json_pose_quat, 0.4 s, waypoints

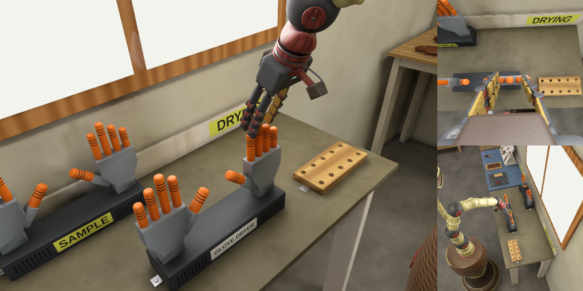R 553 174 285, 40 -3 -92, -7 -100 0, 54. Base. Camera 162 642 651, 62 -53 -57, -69 -72 -8
{"arm": {"position": [0.553, 0.174, 0.285], "rotation": [0.006, 0.978, -0.034, 0.206], "gripper": 0.054}, "base": [0.000, 0.000, 0.000]}

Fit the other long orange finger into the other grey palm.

{"arm": {"position": [0.524, 0.176, 0.319], "rotation": [0.006, 0.979, -0.029, 0.204], "gripper": 0.112}}
